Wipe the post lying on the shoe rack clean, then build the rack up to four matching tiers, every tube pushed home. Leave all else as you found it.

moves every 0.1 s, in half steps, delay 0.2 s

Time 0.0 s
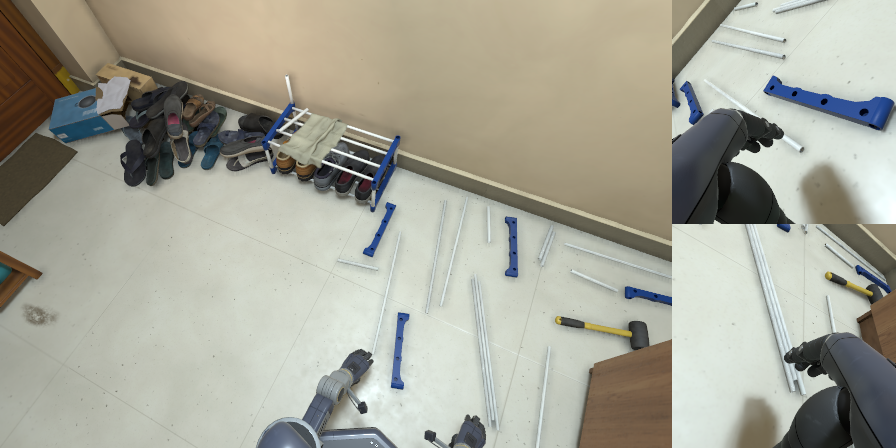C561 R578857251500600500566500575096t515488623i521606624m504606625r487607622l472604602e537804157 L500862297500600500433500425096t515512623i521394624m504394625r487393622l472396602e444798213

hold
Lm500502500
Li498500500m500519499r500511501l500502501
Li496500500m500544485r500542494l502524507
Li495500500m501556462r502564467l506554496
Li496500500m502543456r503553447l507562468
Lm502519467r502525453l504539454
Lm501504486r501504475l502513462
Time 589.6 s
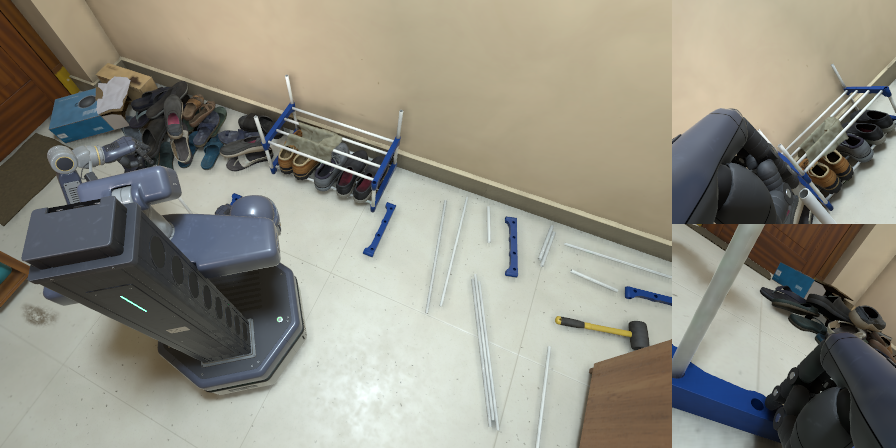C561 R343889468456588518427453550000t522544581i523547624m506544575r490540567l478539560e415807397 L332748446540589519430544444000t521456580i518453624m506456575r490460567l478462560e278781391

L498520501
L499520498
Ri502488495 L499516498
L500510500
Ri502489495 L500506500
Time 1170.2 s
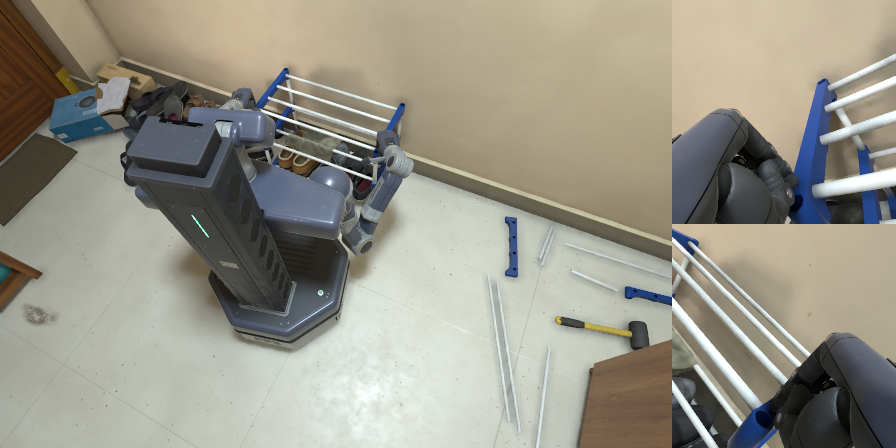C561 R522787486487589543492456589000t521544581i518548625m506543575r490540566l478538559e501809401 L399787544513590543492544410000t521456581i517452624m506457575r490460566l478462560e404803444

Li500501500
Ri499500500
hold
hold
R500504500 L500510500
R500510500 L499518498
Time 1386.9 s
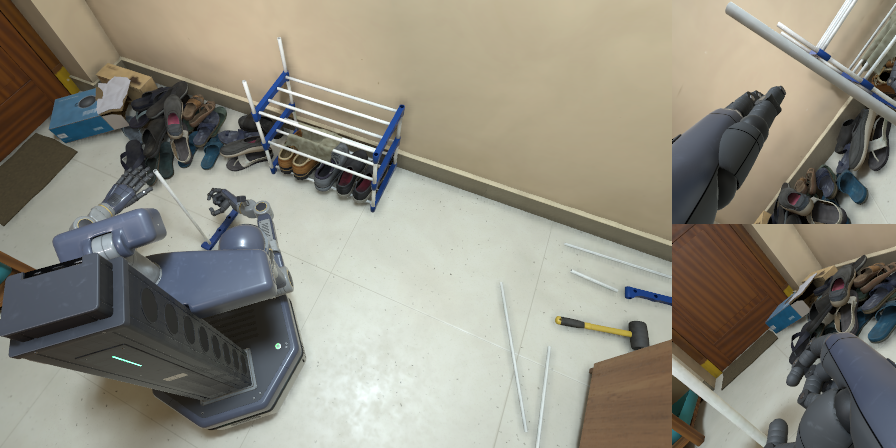C561 R356821448407524473470492595020t517523606i517571607m507544574r490540566l478539559e433811363 L305786440501579561445551434029t556396574i527357596m504347602r482355597l460377585e326807351

R532482513521500469500 L489410551505490496500
R532482513521502469500 L489408551506490495500
R532482513521502471500e514498509 L490408553506490495500
R532484513521500471500e516496511 L490410553505490496500
R532484513523500470500 L490412550505490496500
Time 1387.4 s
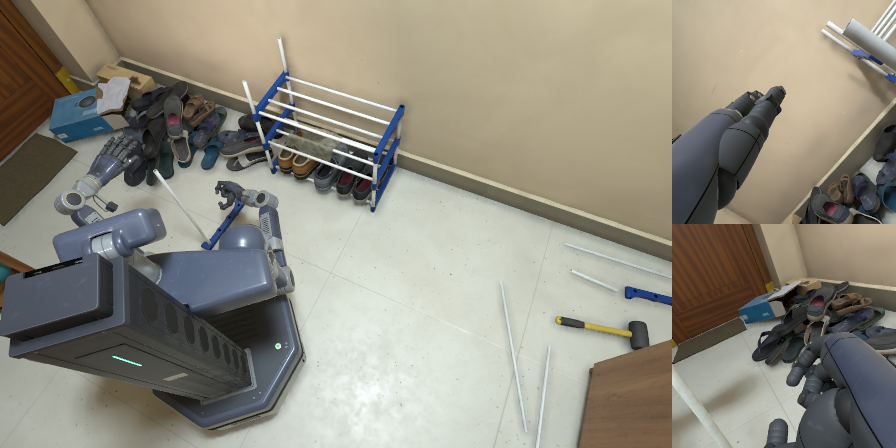C561 R365817452418554481467482593020t517523606i517571607m507544574r490540566l479539560e434811364 L302760454499576565453557432029t556396574i527357596m504347602r482355597l460377585e323794372

R532484513523500470500 L502426536504490495500
R532484513520502470500 L516448518501492492500
R531484511520502470500 L540480490496492491500
R531486511523500470500 L557508467490490490500e541516491
R531486511523500470500 L571526451488492487500
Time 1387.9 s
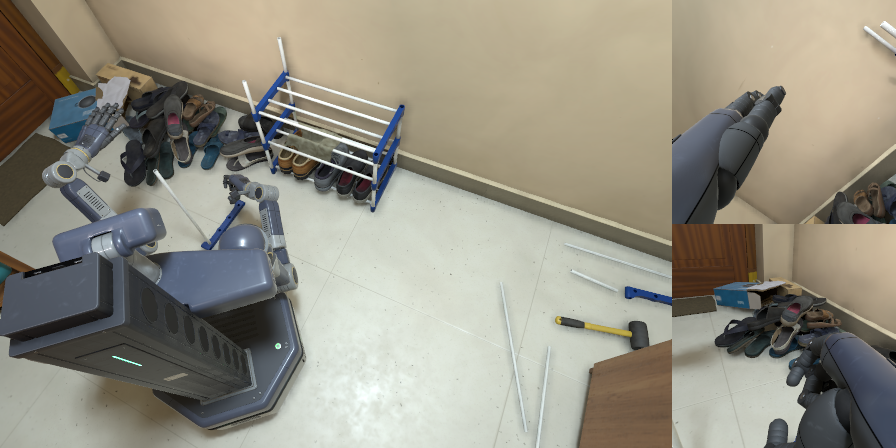C561 R375814456437577496462474589020t517523606i517571607m507544574r490540566l479539560e437810366 L302740466497575566462560430029t556396574i527357596m504347602r482355597l460377585e321779386

R531486511520502470500 L576534445485492486500
R530486513520502470500 L577536442484492485500
R530486513521502471500 L578536444484492485500
R528486511521500471500 L574536449483492488500
R527488509519500473500 L569536458484494489500
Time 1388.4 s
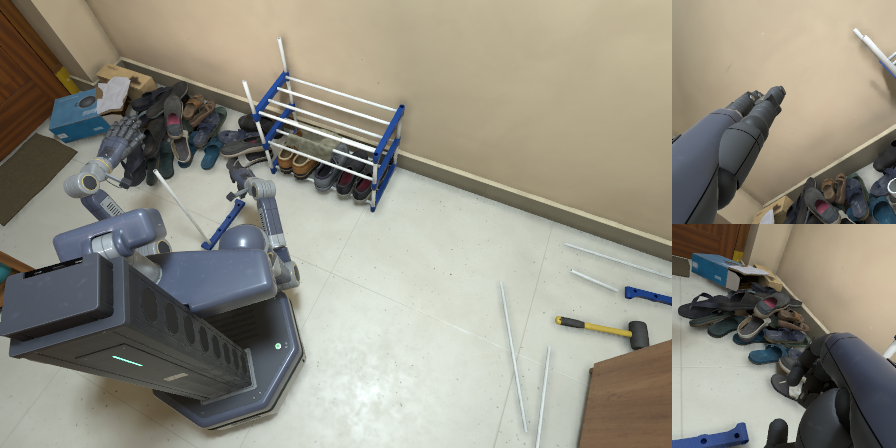C561 R385811461461591514455468583020t517523606i517571607m507544574r490540566l479539560e438809368 L321746453502583556476555420029t556396574i527357596m504347602r482355597l460377585e333787380

R520492507514502479500 L551536479488496491500
R514496505509502488500 L536532501492498493500
R507498502504500495500 L520524513
L509516516
L500508510
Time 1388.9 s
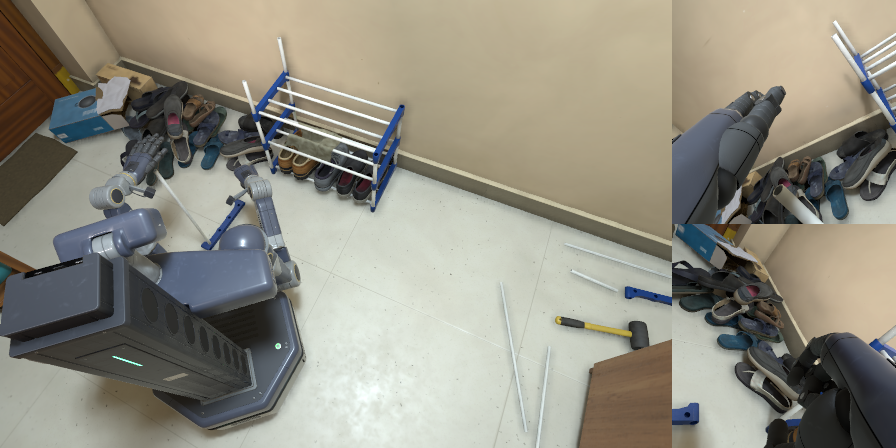C561 R392809464481594528448466579020t517523606i517571607m507544574r490540566l479539560e438809368 L337757445507588546486547413029t556396574i527357596m504347602r482355597l460377585e340794371

R499498498
hold
hold
L499512498
L497530500
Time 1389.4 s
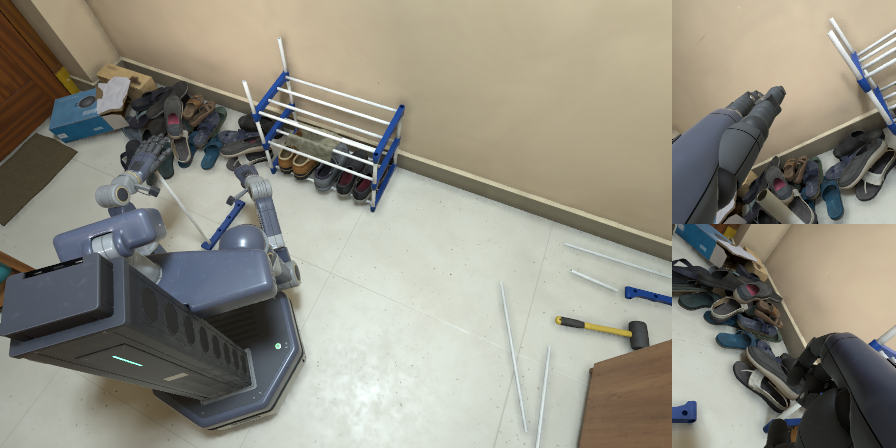C561 R392808464481594528448466578020t517523606i517571607m507544574r490540566l479539560e438809368 L338759447508588546486547413029t556396574i527357596m504347602r482355597l460377585e340794370

R500498500502500499500 L497540500
L496542498
L497534500
L499524498
L499518498
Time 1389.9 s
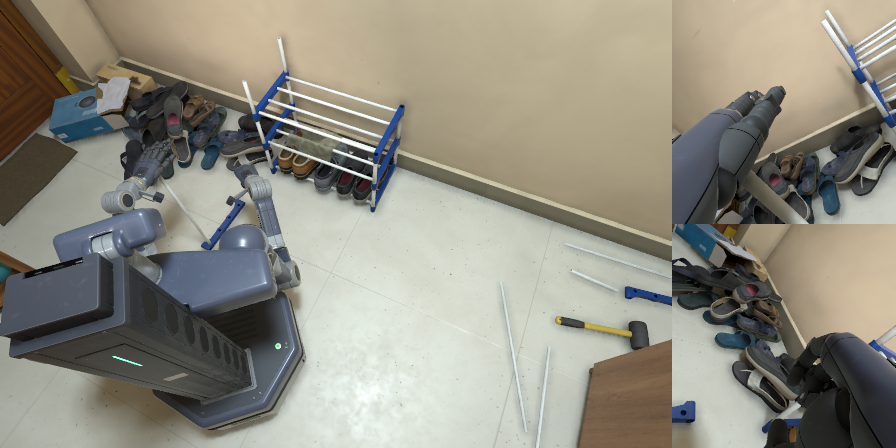C561 R392808464482594529448466578020t517523606i517571607m507544574r490540566l479539560e438809368 L338768447508588546485547413029t556396574i527357596m504347602r482355597l460377585e339799363

L500514500
L501512502
L502516499
L502524499
L501530502
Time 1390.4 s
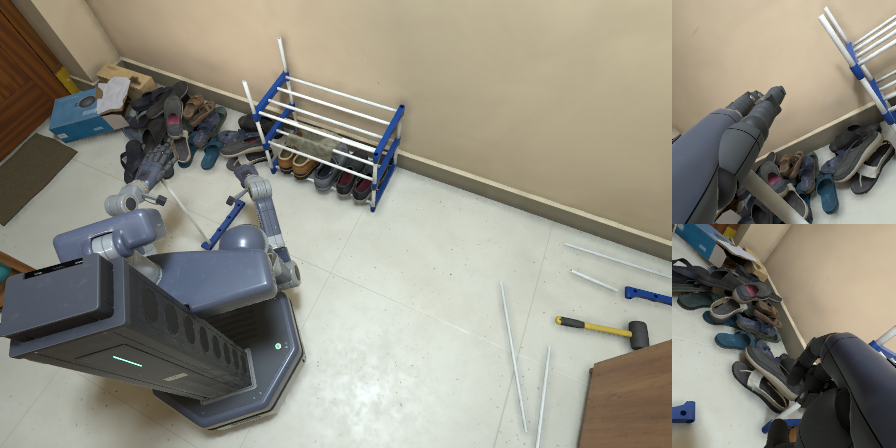C561 R392808464482594529448466578020t517523606i517571607m507544574r490540566l479539560e438809368 L338771447508588547486547413029t556396574i527357596m504347602r482355597l460377585e338802359

L501536502
L501542502
L501546502
L501548502
L500552503
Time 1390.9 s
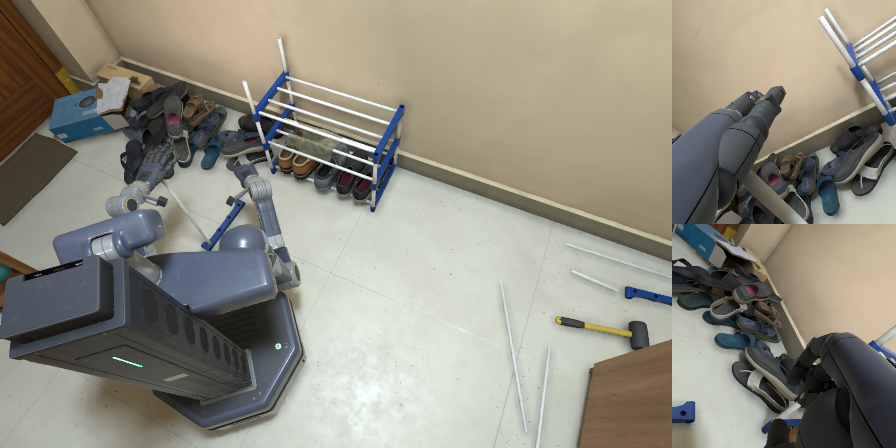C561 R393808464482594529448466578020t517523606i517571607m507544574r490540566l479539560e438809368 L338772447507588548486548414029t556396574i527357596m504347602r482355597l460377585e338802358

L501554504
hold
L500556503
L500556503497500500500
hold
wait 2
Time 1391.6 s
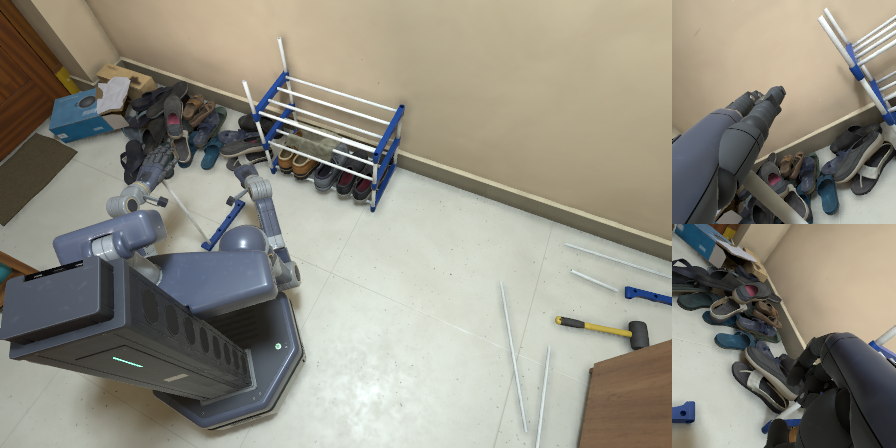C561 R393808464482594529448466578020t517523606i517571607m507544574r490540566l479539560e438809368 L338772446507588548486548413029t556396574i527357596m504347602r482355597l460377585e338803358

L496558508
L494558509
hold
L499558506
hold
hold
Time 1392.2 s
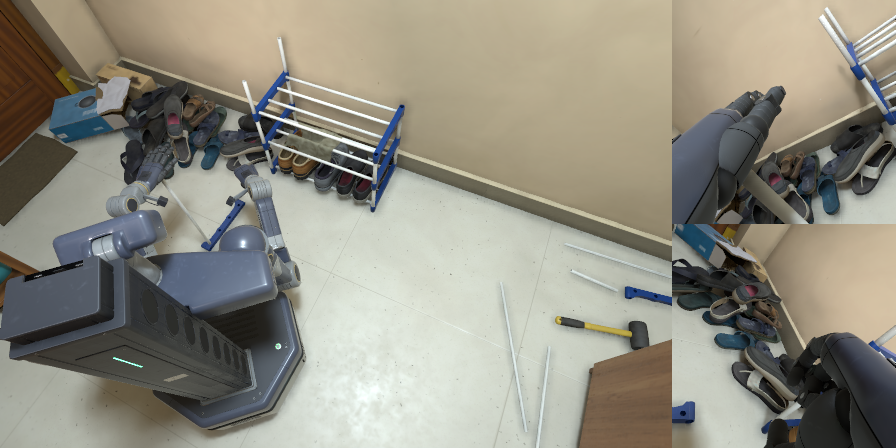C561 R393808464482594529448466578020t517523606i517571607m507544574r490540566l479539560e438809368 L338772447507588548486548413029t556396574i527357596m504347602r482355597l460377585e338803358

L501560504
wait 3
L499558506
L498558507
hold
L496558505
L496558505
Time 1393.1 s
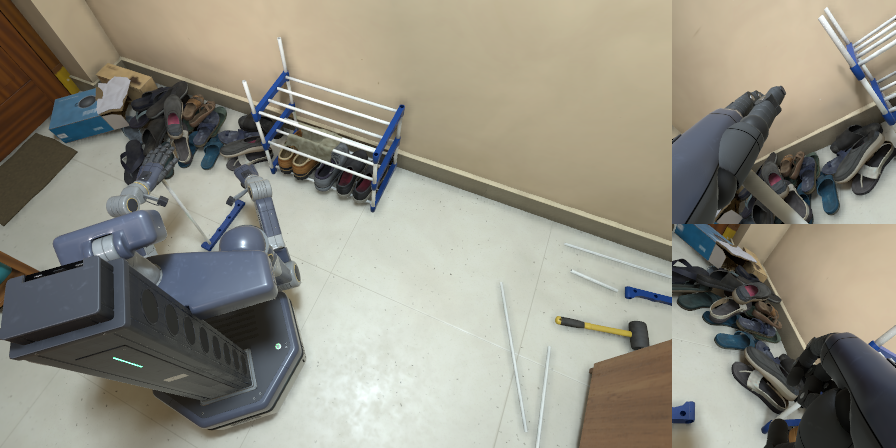C561 R393808464482594529448466578020t517523606i517571607m507544574r490540566l479539560e438809368 L338772447507588547486548413029t556396574i527357596m504347602r482355597l460377585e338803358

L495558506
Le499516463
L498558507
hold
hold
L496558505
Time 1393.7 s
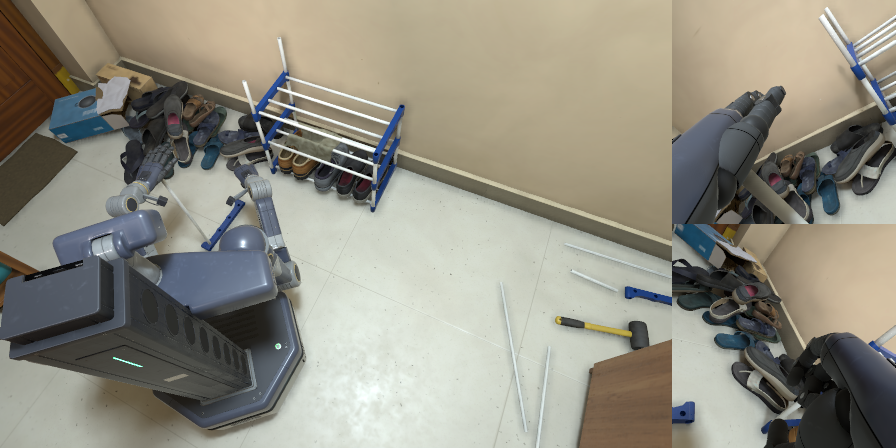C561 R393808464482594529448465578020t517523606i517571607m507544574r490540566l479539560e438809368 L338772447507588548486548414029t556396574i527357596m504347602r482355597l460377585e339802358

hold
hold
L495558504
L497558502
hold
L501552502
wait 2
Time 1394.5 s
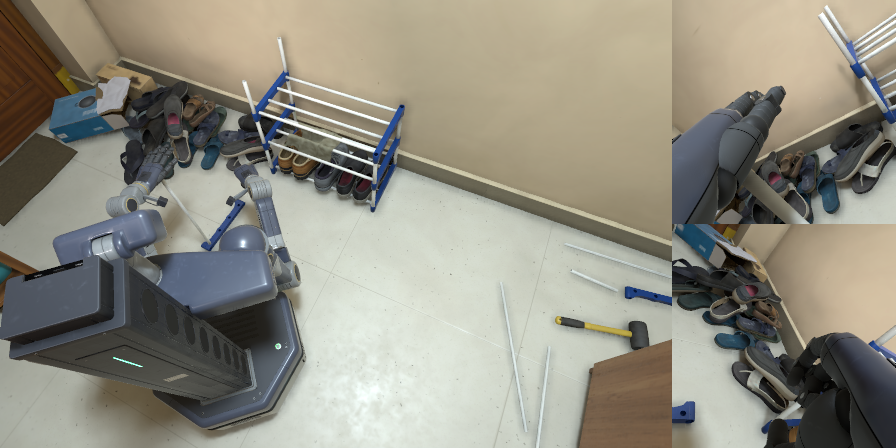C561 R393808464482594529448466578020t517523606i517571607m507544574r490540566l479539560e438809368 L338773447507588547486548413029t556396574i527357596m504347602r482355597l460377585e339803357

hold
L501550504
L504552505
L502554503
L500558503
L501564504
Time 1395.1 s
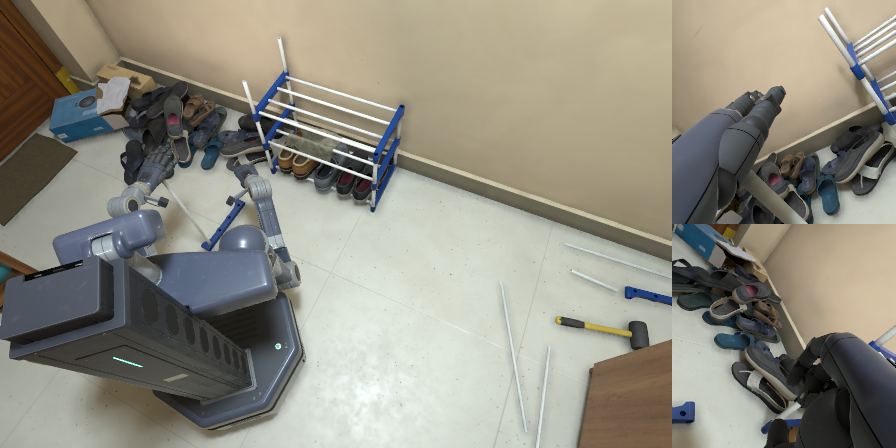C561 R393808464482594529448466578020t517523606i517571607m507544574r490540566l479539560e438809368 L338772447507587548486549414029t556396574i527357596m504347602r482355597l460377585e339803357

L499568506
R498504501 L499568506
hold
hold
L499562508
L496558511
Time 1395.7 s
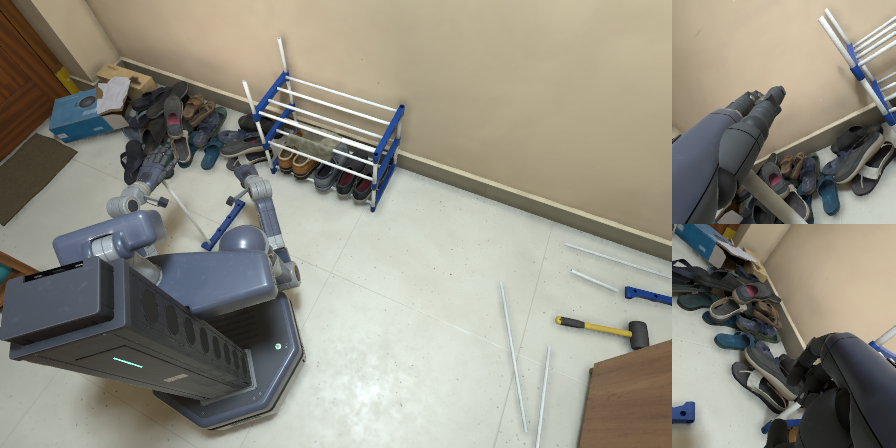C561 R393808464482594529448465578020t517523606i517571607m507544574r490540566l479539560e438809368 L339772446507587548486548414029t556396574i527357596m504347602r482355597l460377585e339803357

L496558511
hold
L498558507
L496558508
hold
hold
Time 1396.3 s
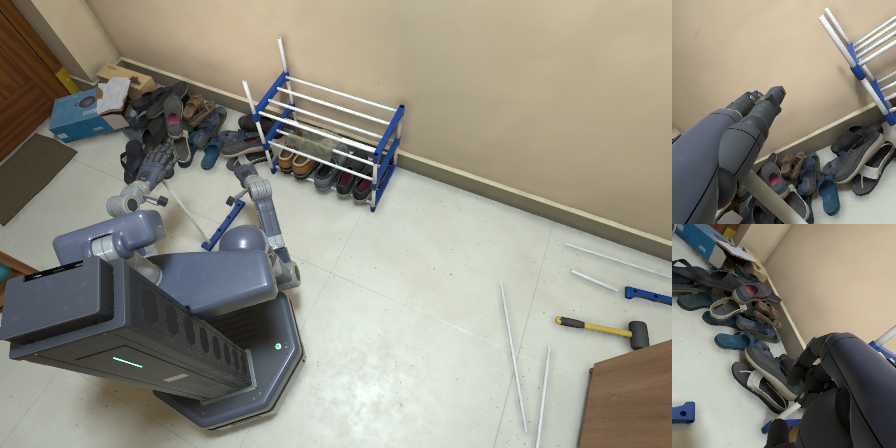C561 R393808464482594529448466578020t517523606i517571607m507544574r490540566l479539560e438809368 L338772447507588548486548414029t556396574i527357596m504347602r482355597l460377585e339802358

L496558505
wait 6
L498558504
L497558502
L498558501
hold
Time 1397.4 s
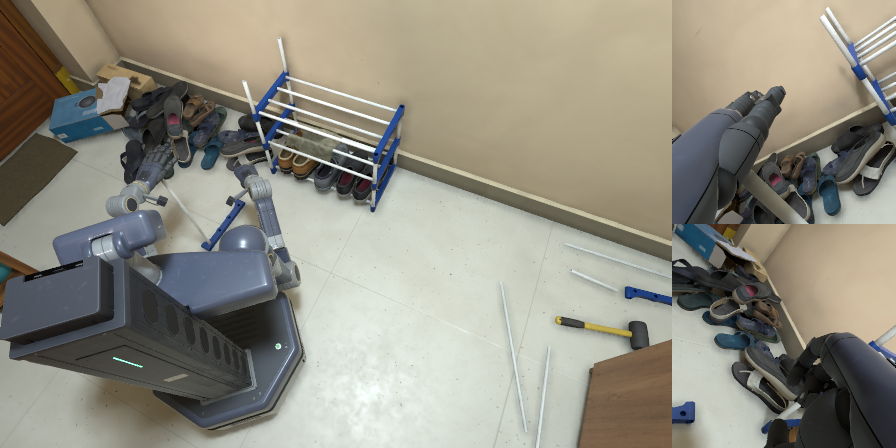C561 R393808464482594529448466578020t517523606i517571607m507544574r490540566l479539560e438809368 L338772447507588548486548414029t556396574i527357596m504347602r482355597l460377585e339802358

L501558504
hold
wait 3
L501558504
hold
L500558507
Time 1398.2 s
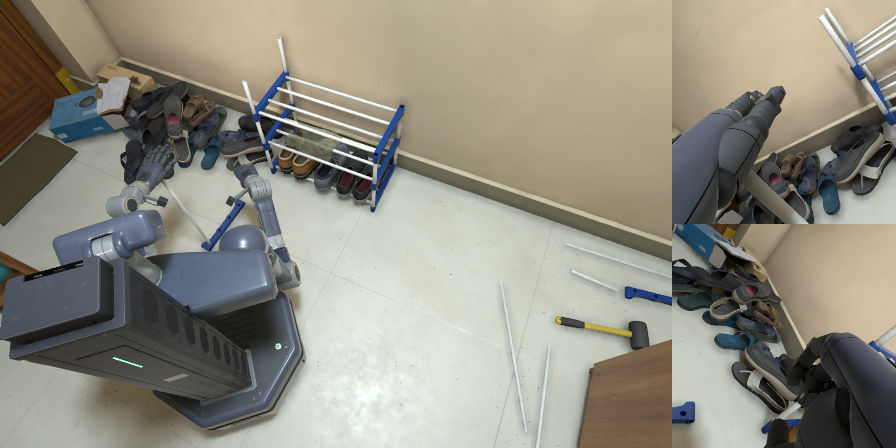C561 R393808464482594529448466578020t517523606i517571607m507544574r490540566l479539560e438809368 L338772447507588548486548414029t556396574i527357596m504347602r482355597l460377585e339802358

hold
L499558508
L497558510
hold
hold
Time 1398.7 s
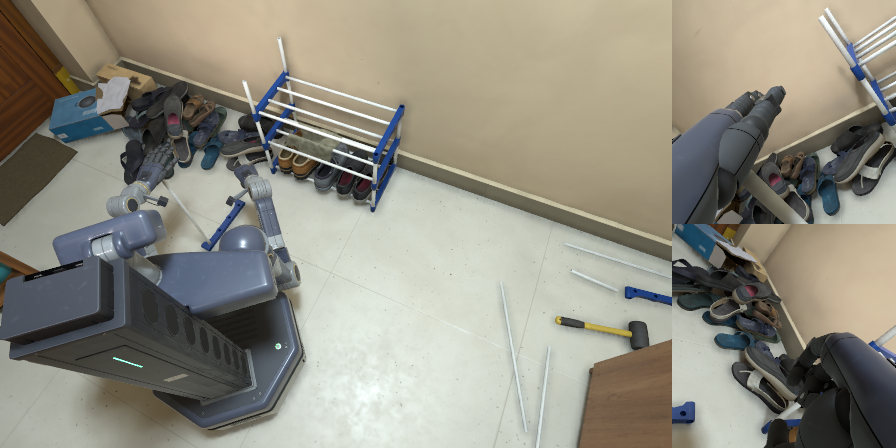C561 R393808464482594529448466578020t517523606i517571607m507544574r490540566l479539560e438809368 L338772447507588548486548414029t556396574i527357596m504347602r482355597l460377585e339802358

hold
L496558508
L494558509
L495558506
L495558504
L494558502
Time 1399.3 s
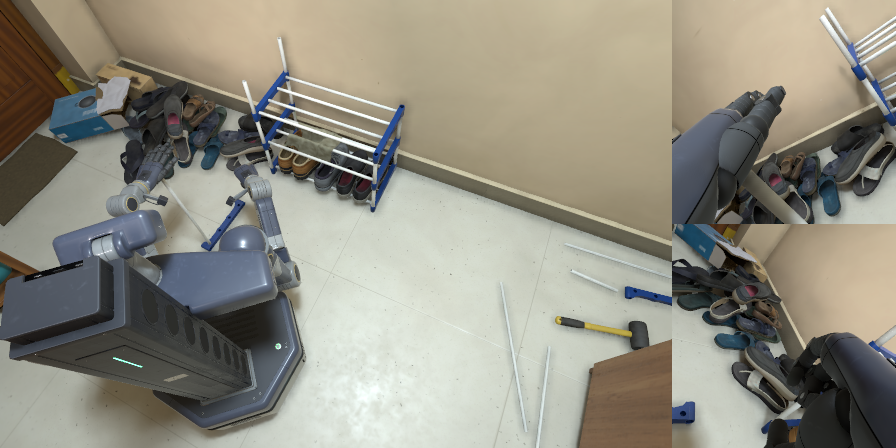C561 R393808464482594529448466578020t517523606i517571607m507544574r490540566l479539560e438809368 L338772448507588548486548414029t556396574i527357596m504347602r482355597l460377585e339802358

hold
L497558502
L498558501
hold
hold
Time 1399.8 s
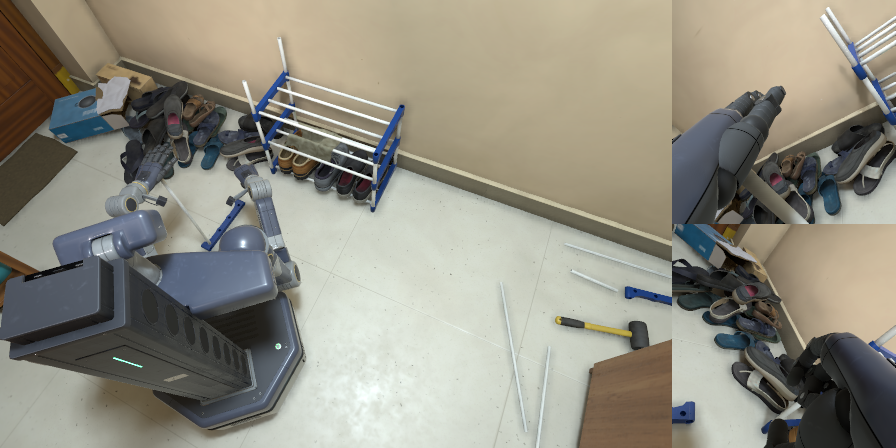C561 R393808464482594529448466578020t517523606i517571607m507544574r490540566l479539560e438809368 L337772447507588548486548414029t556396574i527357596m504347602r482355597l460377585e339802358

hold
L497558502
L498558501
L500550503
L501544502
L502542503
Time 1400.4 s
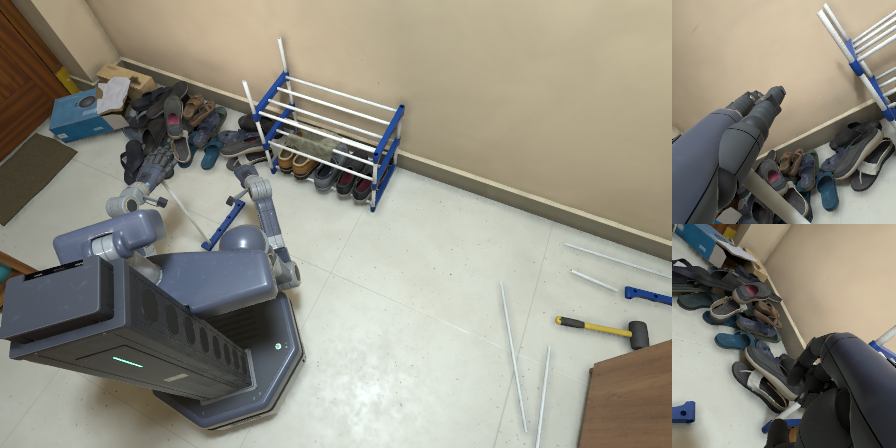C561 R392808464482594529448466578020t517523606i517571607m507544574r490540566l479539560e438809368 L337774447507588547486548413029t556396574i527357597m504347602r482355597l460377585e338803357

L502542503
L504542505
L504542505
hold
hold
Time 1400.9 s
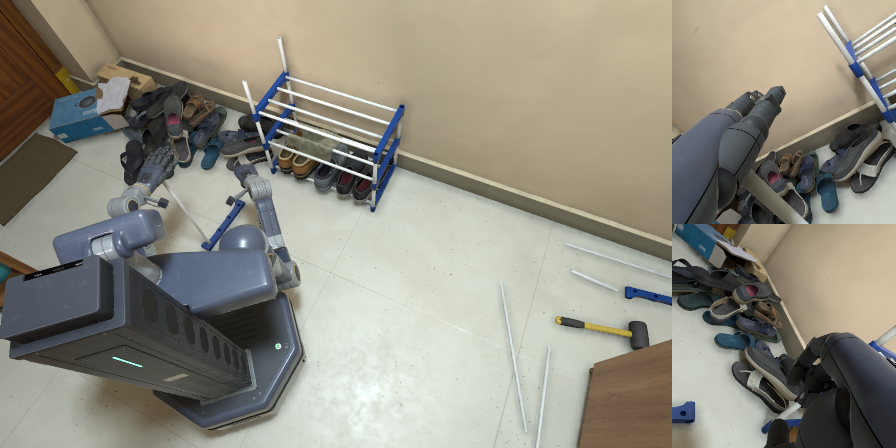C561 R392808464482594529448466578020t517523606i517571607m507544574r490540566l479539560e438809368 L338774447507588547486548413029t556396574i527357597m504347602r482355597l460377585e338803356

L501544504
L502546503
L501550502
L500552503
L501554504
L501558504
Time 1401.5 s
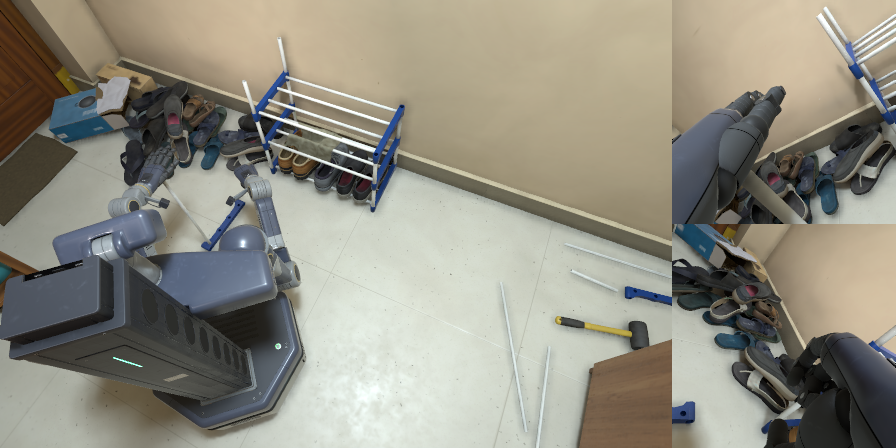C561 R392808464482594529448466578020t517523606i517571607m507544574r490540566l479539560e438809368 L339774447507587548486549414029t556396574i527357597m504347602r482355597l460377585e338803356

hold
hold
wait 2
L499558508
hold
L498558507
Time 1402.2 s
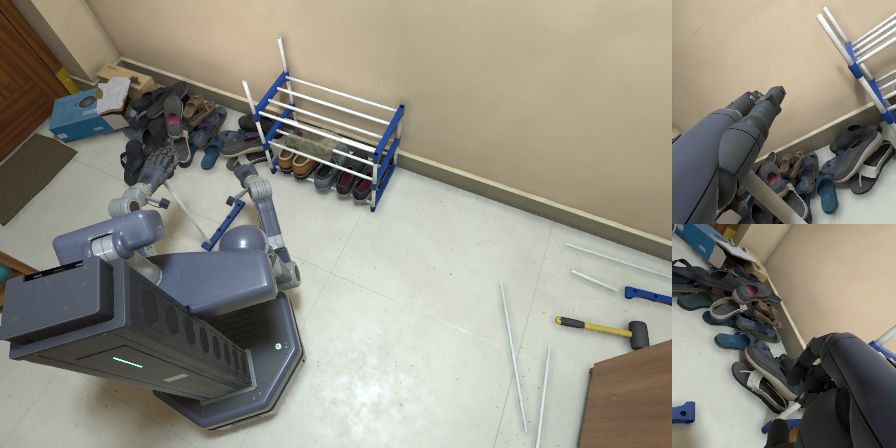C561 R393808464482594529448466578020t517523606i517571607m507544574r490540566l479539560e438809368 L339774446507588548486548414029t556396574i527357597m504347602r482355597l460377585e338804356

hold
L498558507
L498558507
L498558507
L498558507
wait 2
L498558504
hold
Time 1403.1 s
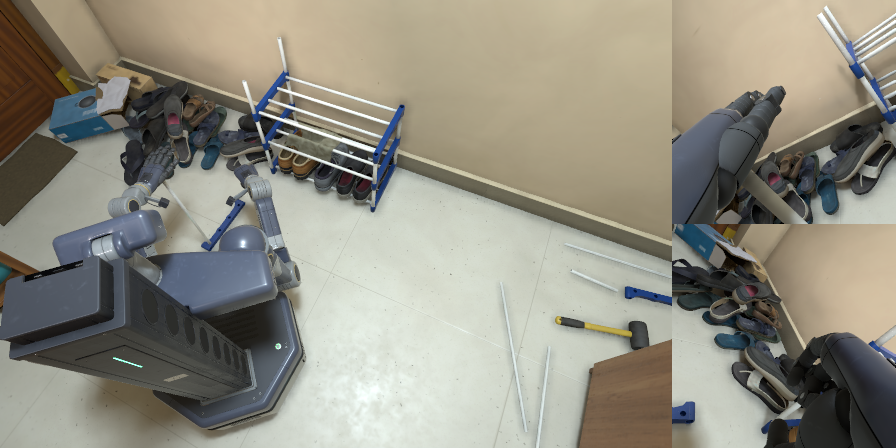C561 R393808464482594529448466578020t517523606i517571607m507544574r490540566l479539560e438809368 L338774447507587548486548414029t556396574i527357597m504347602r482355597l460377585e338803356

L498558504
L500558503
hold
L501558504
L501558504
L504558505
hold
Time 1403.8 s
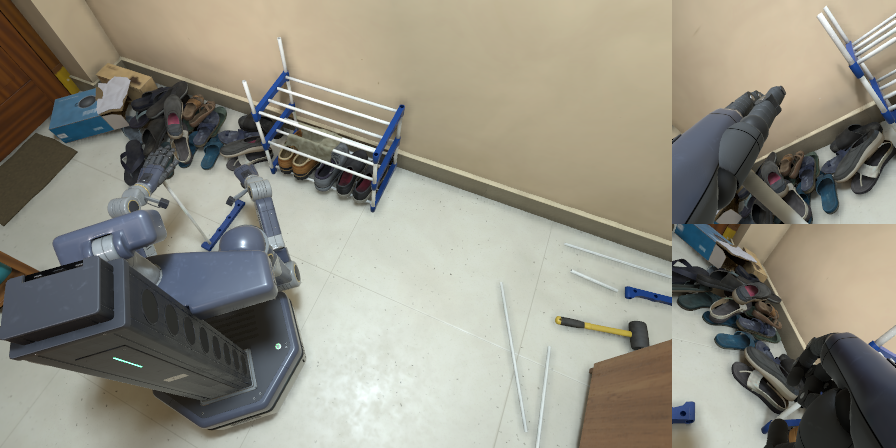C561 R393808464482594529448466578020t517523606i517571607m507544574r490540566l479539560e438809368 L338774447507588548486548414029t556396574i527357597m504347602r482355597l460377585e338803356

hold
hold
L498558504
hold
hold
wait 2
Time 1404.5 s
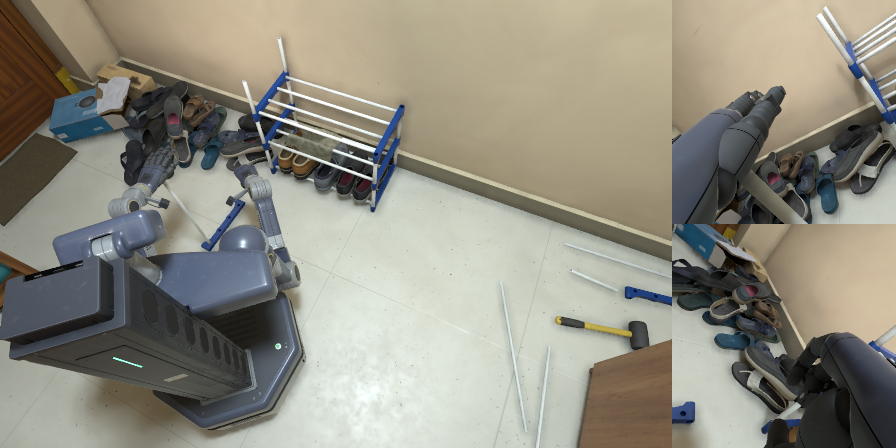C561 R393808464482594529448466578020t517523606i517571607m507544574r490540566l479539560e438809368 L338774446507588548486548414029t556396574i527357597m504347602r482355597l460377585e338804356

L498558504
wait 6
L498558507
hold
hold
L498558507
hold
hold
hold
hold
hold
L498558507
hold
hold
hold
hold
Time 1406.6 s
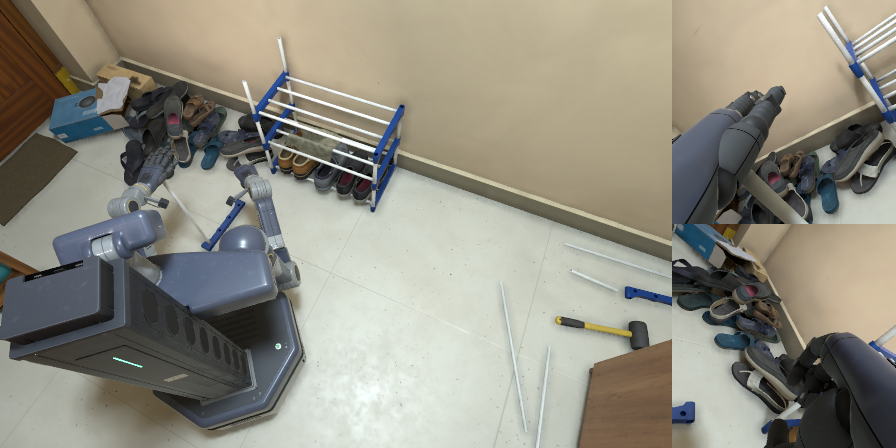C561 R393808464482594529448466578020t517523606i517571607m507544574r490540566l479539560e438809368 L338774447507588548486548414029t556396574i527357597m504347602r482355597l460377585e338803356

L500544503
L501530502
L501514502
L502500499
L502490499
L502480499
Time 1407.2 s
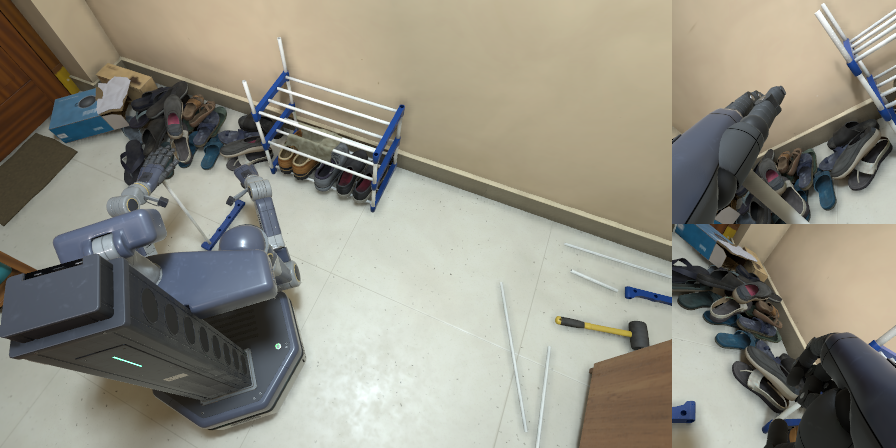C561 R392808464482594529448466578020t517523606i517571607m507544574r490540566l479539560e438809368 L338773446507589546486546412029t556396574i527357597m504347602r482355597l460377585e338803357

L500468497
L500460497
L499472498
hold
hold
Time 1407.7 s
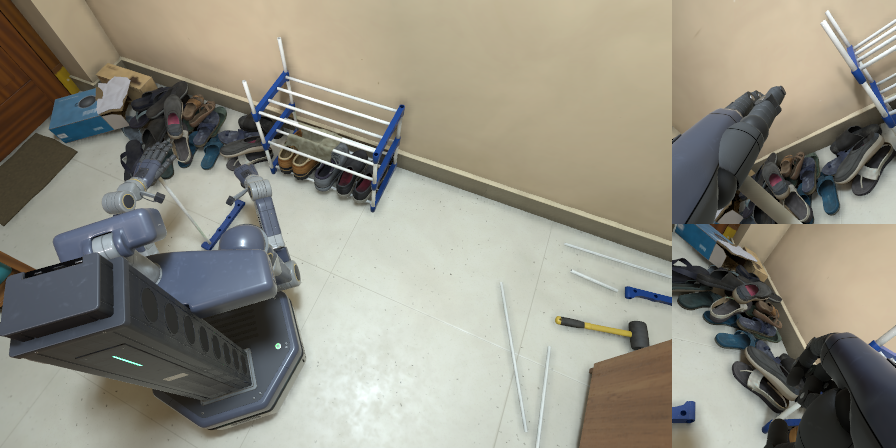C561 R392808464482594529448466578020t517523606i517571607m507544574r490540566l479539560e438809368 L338766446507588546486547413029t556396574i527357596m504347602r482355597l460377585e339800363

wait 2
L499518498
L496534498
L496534498
L499526498
L500520500
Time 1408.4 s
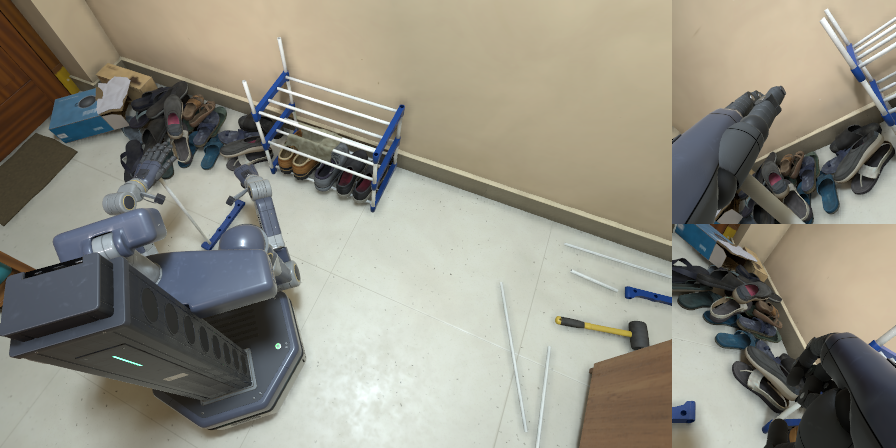C561 R392808464482594529448466578020t517523606i517571607m507544574r490540566l479539560e438809368 L338770446507588546486547413029t556396574i527357597m504347602r482355597l460377585e339801360

L500516500
L500518500
L501524502
L500530503
L500534503
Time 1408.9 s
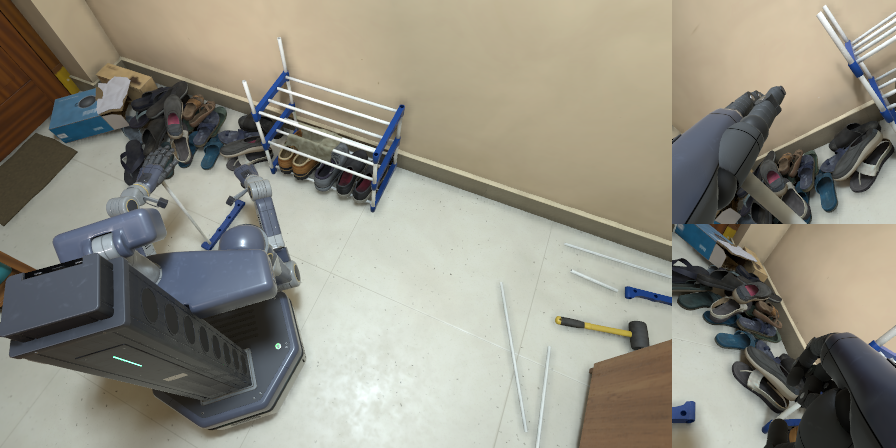C561 R392808464482594529448466578020t517523606i517571607m507544574r490540566l479539560e438809368 L338774446507588547486548413029t556396574i527357597m504347602r482355597l460377585e338803356

L500540503
L500542503
L500544503
L500548503
hold
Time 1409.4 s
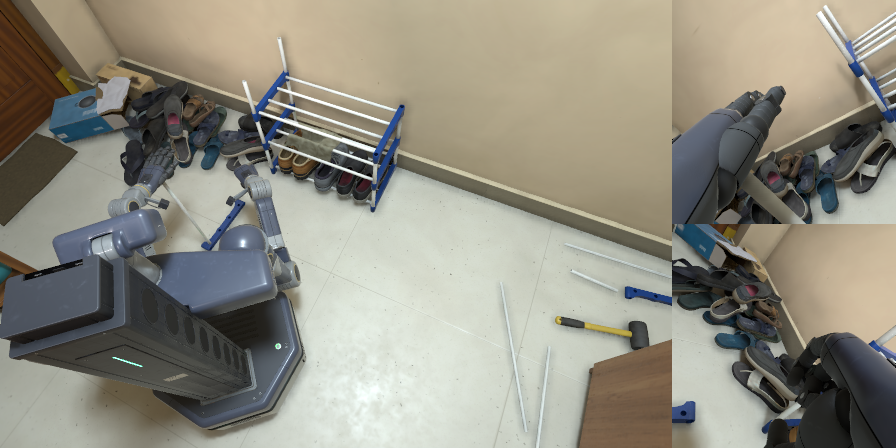C561 R392808464482594529448466578020t517523606i517571607m507544574r490540566l479539560e438809368 L338775447507587548486548414029t556396574i527357597m504347602r482355597l460377585e337804355

hold
L498552504
L498556504
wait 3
L500548503
L500540503
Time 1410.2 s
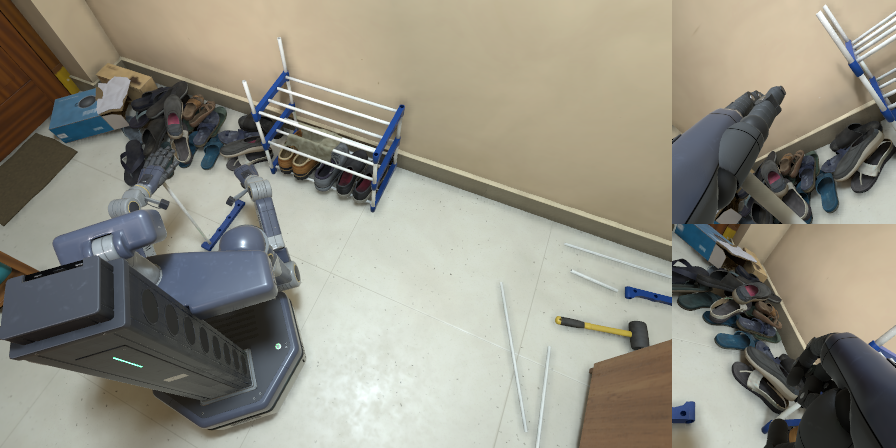C561 R393808464482594529448466578020t517523606i517571607m507544574r490540566l479539560e438809368 L338775446507588548486548414029t556396574i527357597m504347602r482355597l460377585e337804355

L498520501
L498498501e508496504
L497472500e512488519
L495448496506500498500e508480534
L480430493510500497500
